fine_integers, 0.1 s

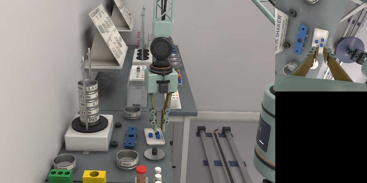R 549 -36 69, 1 0 -100, -98 -20 -1, 21. Camera 594 1161 703, 3 -93 -37, -100 -4 0
54921,-3645,6919,-24308,19840,-75,2100

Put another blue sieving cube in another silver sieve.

54924,-3642,6519,-24302,19851,-41,2100
